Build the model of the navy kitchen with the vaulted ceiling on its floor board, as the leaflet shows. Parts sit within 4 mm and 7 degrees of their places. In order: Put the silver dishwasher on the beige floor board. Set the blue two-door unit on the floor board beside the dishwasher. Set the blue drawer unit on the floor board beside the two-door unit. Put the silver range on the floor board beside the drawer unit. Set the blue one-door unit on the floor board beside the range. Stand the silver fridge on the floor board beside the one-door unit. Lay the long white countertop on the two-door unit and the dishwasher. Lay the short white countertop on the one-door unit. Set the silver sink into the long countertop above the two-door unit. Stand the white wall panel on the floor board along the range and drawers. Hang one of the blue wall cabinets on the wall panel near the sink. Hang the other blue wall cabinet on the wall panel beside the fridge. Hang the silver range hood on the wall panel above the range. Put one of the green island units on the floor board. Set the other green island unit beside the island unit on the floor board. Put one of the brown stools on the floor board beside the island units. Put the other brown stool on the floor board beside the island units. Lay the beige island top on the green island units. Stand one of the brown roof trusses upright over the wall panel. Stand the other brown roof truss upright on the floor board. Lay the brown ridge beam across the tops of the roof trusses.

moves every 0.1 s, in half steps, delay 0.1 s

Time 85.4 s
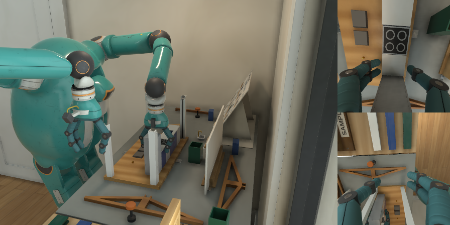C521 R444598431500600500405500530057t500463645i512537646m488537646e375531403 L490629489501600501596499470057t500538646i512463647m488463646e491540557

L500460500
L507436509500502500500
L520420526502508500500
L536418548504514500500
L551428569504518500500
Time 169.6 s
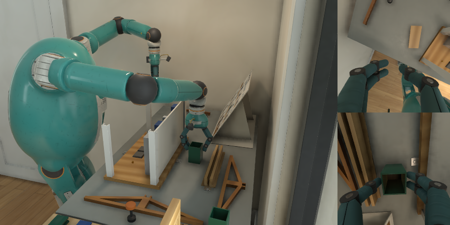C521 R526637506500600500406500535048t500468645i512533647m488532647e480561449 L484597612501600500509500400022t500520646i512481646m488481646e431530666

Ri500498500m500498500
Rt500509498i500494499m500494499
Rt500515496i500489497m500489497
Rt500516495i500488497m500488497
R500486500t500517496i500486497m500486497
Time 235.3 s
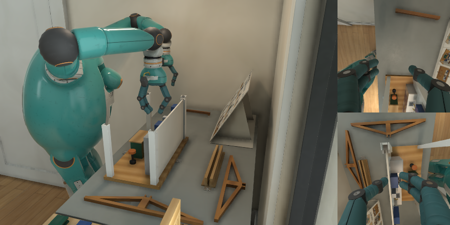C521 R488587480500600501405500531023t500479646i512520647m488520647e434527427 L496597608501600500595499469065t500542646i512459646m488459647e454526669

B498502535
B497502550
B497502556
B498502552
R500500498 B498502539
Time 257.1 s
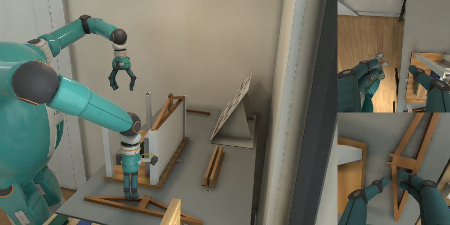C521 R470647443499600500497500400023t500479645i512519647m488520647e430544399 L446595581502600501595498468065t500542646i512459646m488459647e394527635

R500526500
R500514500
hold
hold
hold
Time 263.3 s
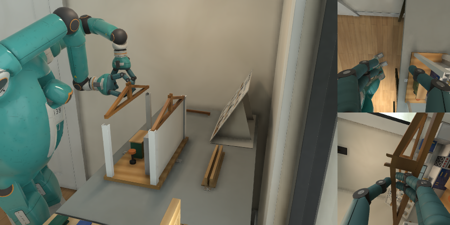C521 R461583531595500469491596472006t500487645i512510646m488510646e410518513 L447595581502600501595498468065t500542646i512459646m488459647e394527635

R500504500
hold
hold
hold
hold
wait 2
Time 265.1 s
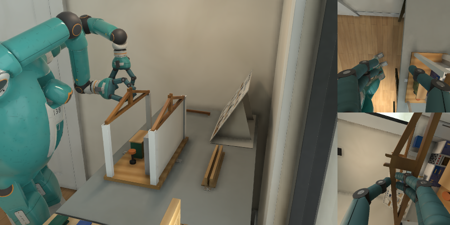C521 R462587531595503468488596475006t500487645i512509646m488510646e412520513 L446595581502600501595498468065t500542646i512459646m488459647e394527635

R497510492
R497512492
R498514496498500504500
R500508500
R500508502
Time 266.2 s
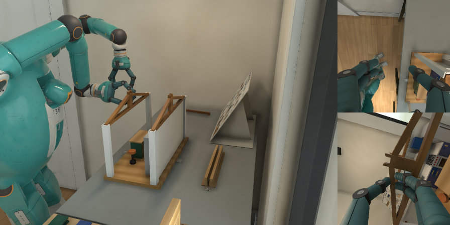C521 R462590530595503468488596473006t500486646i512508646m488508645e412523514 L446595581502600501595498468065t500542646i512459646m488459647e394527635

Rt500518492i500489495m500489495 Lt500496500i500504500m500504500
Rt500506498i500496499m500496499 Lt500488500i500512500m500512500
Rt500499500i500501500m500501500 Lt500488500i500512500m500512500
Rt500498500i500502500m500502500 Lt500488500i500512500m500512500
Rt500498499i500504500m500504500 Lt500489500i500511500m500511500
Rt500498499i500505500m500505500 Lt500494498i500505499m500505499
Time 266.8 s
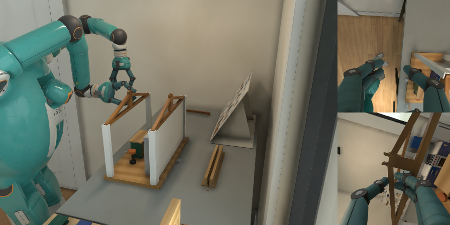C521 R462591530595504468488596473012t500481646i512510646m488510645e412523514 L446595581502600501595498468036t500527646i512473647m488474647e394527635

Rt500498499i500508501m500508501 Lt500497500i500502500m500503500
Rt500498499m500507501 Lt500496499i500503499m500503499
Lt500488497i500509498m500509498
Rt500501500i500503500m500506501 Lt500498500i500501500m500502500
Rm500506501 Lt500492498i500506499m500507499
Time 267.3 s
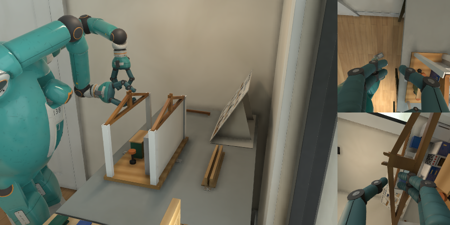C521 R461591530595504468487596473021t500478645i512518647m488515646e412523514 L446595581502600501595498468018t500516643i512481645m488481645e394527635

Rm500507501 Lt500506502i500498501m500498501
Rm500507502 Li500499501m500498501
Rm500507502 Lt500506502
Rm500508502
R502500500m500508502
R500500500
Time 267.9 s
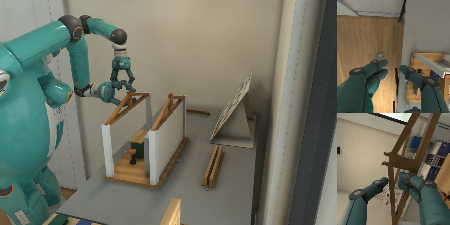C521 R461591530595504469487596474021t500480645i512519646m488516646e412523514 L446595581502600501595498468025t500522646i512480646m488480647e394527635

R490500503m500508502
R479502506m500508502 L500500500
R467500511
R461496512m500499500
R475476508m500495499
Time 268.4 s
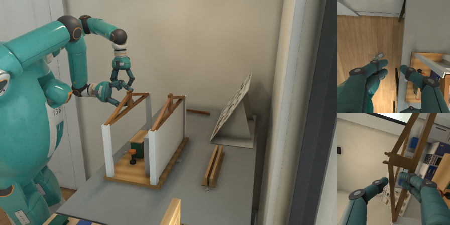C521 R456591532595504469487596473025t500480645i512519646m488525648e410523515 L446595581502600501595498468025t500522646i512480646m488480647e394527635

R492454501500500502500e487458489
R503428486501500506500m500496499e474418473
R507418469505500515500e483396446
R514430437509500529500e518392403
R521452410512500541500e548402362
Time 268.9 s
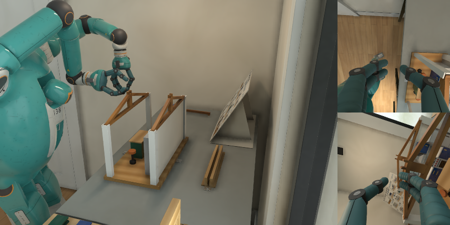C521 R455575528594512469480595476022t500480645i512519646m488519647e408501503 L446594581502600501595498468025t500522646i512480646m488480647e394526635

R526478394515500548500e564426336
R529496392515500548500e559452327
R528508394515502548500
R526510396516502546500
R526514394515500548500
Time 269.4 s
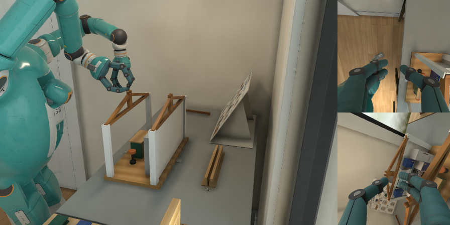C521 R461573500579555474441580488022t500480645i512519646m488519647e421489456 L446595581502600501595498468025t500522646i512480646m488480647e394526635

R527516390515500548500e496518317
R529516392515502548500
R528518394513500548500
R530520394513500548500
R528520394513500548500
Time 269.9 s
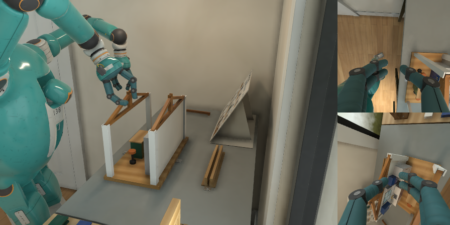C521 R468578472547587485412547498022t500480645i512519646m488519647e417500412 L446595581502600501595498468025t500522646i512480646m488480647e394527635

R529522392515500548500
R528526396514500546500e485546444
R525532406512498541500e499536470
R522538422511498535500
R513546453506500521500
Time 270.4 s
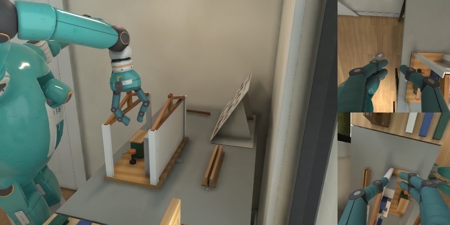C521 R474586445507600498400507502022t500480645i512519646m488519647e415512398 L446595581502600501595498468025t500522646i512480646m488480647e394526635

R506546482501500508500
R500528498
R500510500
hold
hold
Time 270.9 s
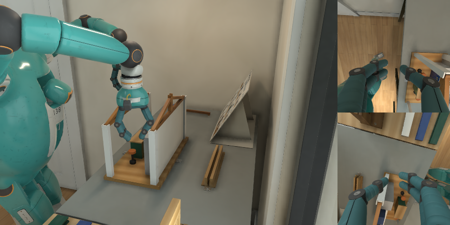C521 R475593441500600500400500502022t500480645i512519646m488519647e416515398 L446595581502600501595498468025t500522646i512480646m488480647e394526635

B501501500
B505504496
B513510490
B523517482
B533524476
B539529471
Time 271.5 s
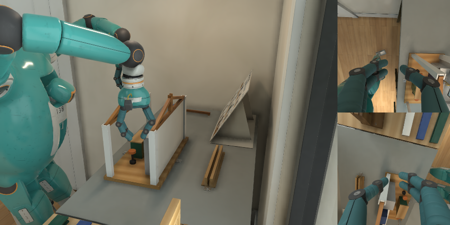C521 R478593442501600500400501506022t500480645i512519646m488519647e419515403 L455594583503600501594498465025t500522646i512480646m488480647e409526641

B542531469
B543531468
B542530469
B538528471
B531523476
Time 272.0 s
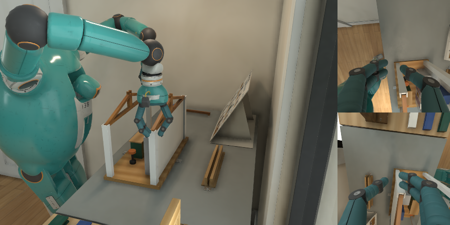C521 R491593447500600500401500517022t500480645i512519646m488519647e428515414 L485595590502600500589498454025t500522646i512480646m488480647e444526652

B523517482
B514510490
hold
R496500498
hold
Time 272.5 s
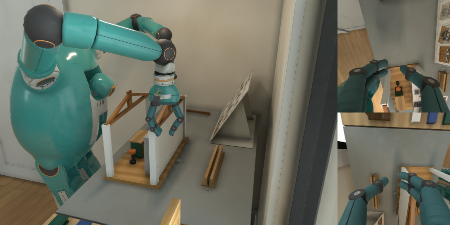C521 R497593448500600500402500522022t500480645i512519646m488519647e431515418 L497595591502600500587498450025t500522646i512480646m488480647e456526654

hold
hold
hold
hold
hold
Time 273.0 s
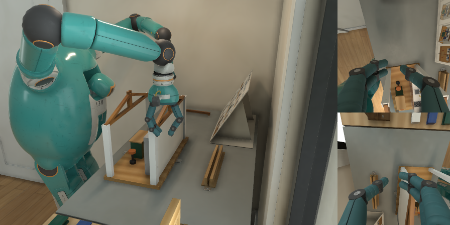C521 R496593448500600500402500522022t500480645i512519646m488519647e431515417 L496595591502600500587498450025t500522646i512480646m488480647e456526654

L509506513500510500500
L523520528500520500500
L537536548502536500500
L548544561502550500500
L557544572502562502500
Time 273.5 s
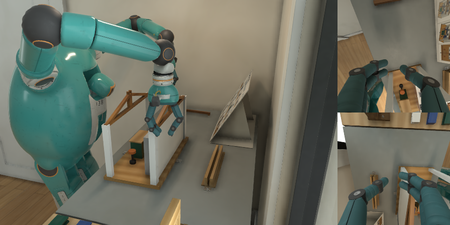C521 R496593448500600500402500522022t500480645i512519646m488519647e431515418 L502600599502600501575499434025t500522646i512480646m488480647e455531657

L563542579502568502500
L566542581502572500500
L566540583502572498500
L566540583504572498500e513522495
L566542581504572498500e519522490
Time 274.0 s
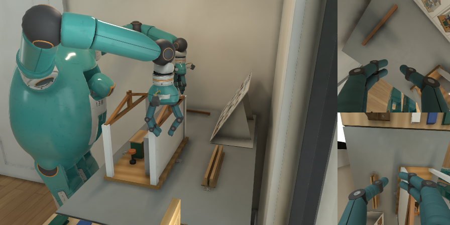C521 R496593448500600500402500522022t500480645i512519646m488519647e431515417 L520611621501600502521501402025t500522646i512480646m488480647e457538657

L565544579504572498500
L561548576504568498500
L548552561502554498500
L534558544502538498500
L518556522502520498500
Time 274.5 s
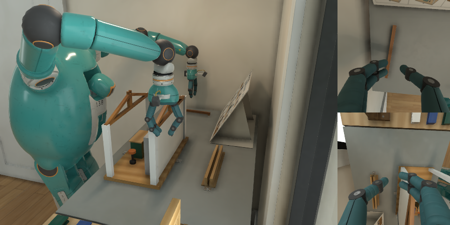C521 R496593448500600500402500522022t500480645i512519646m488519647e431515417 L535625640503600503465504407025t500522646i512479646m488480647e463548653

L505544507500508500500
L500526498500502500500
L500512498
hold
L500502500
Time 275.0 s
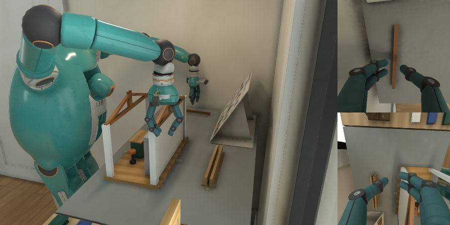C521 R496593448500600500402500522022t500480645i512519646m488519647e431515417 L536633641503600504459505409025t500522646i512480646m488480647e464551652

hold
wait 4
L496502500
L496504500
hold
hold
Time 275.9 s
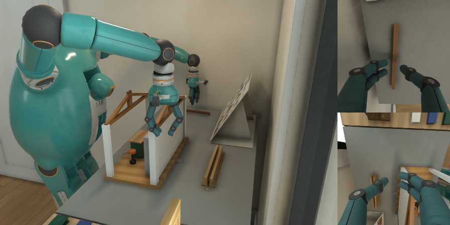C521 R496593448500600500402500522022t500480645i512519646m488519647e431515417 L536634641503600504459505409025t500522646i512480646m488480647e464552653

hold
L496522502
L492542501
L492552501
L494548501
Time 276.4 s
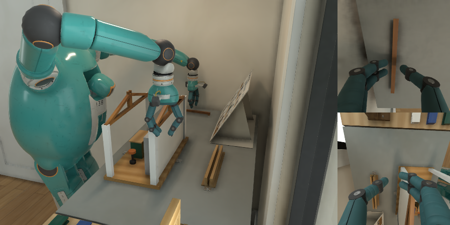C521 R496593448500600500402500522022t500480645i512519646m488519647e431515417 L535641642503600504459505409025t500522646i512480646m488480647e464555652

L496540502
L498528502500500502500
L500514500
hold
hold
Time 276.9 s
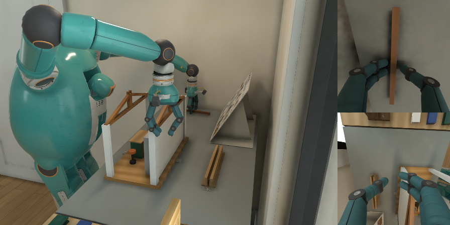C521 R496593448500600500402500522022t500480645i512519646m488519647e431515417 L534647642502600504459504409025t500522646i512480646m488480647e465559651

L500500500t500496500i500504500m500504500
Lt500495500m500505500
Lt500495500i500505500m500505500
Lt500495500i500505500m500505500
Lt500495500i500505500m500505500
Lt500495500i500505500m500505500
